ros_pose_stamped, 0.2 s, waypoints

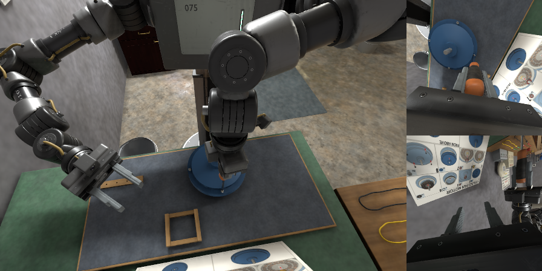R 602 -166 275, 47 88 -6, -88 47 0, 46. L 510 34 219, 0 0 -100, 95 30 0, 29. Base. Camera 736 9 672, -58 -6 -81, -5 100 -4
right_pose: {position: {x: 0.6018, y: -0.1665, z: 0.2747}, orientation: {x: -0.374, y: 0.626, z: 0.354, w: 0.586}}
right_gripper: {position: 0.0465}
left_pose: {position: {x: 0.5097, y: 0.0343, z: 0.2188}, orientation: {x: 0.592, y: 0.806, z: -0.001, w: 0.000}}
left_gripper: {position: 0.0289}
base: {forward: 0.0000, left: 0.0000, turn_left: 0.000}

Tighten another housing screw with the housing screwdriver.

right_pose: {position: {x: 0.6009, y: -0.1662, z: 0.2750}, orientation: {x: -0.374, y: 0.626, z: 0.353, w: 0.587}}
left_pose: {position: {x: 0.5092, y: 0.0340, z: 0.2194}, orientation: {x: 0.559, y: 0.829, z: -0.002, w: 0.000}}
left_gripper: {position: 0.0000}
base: {forward: 0.0000, left: 0.0000, turn_left: -0.001}
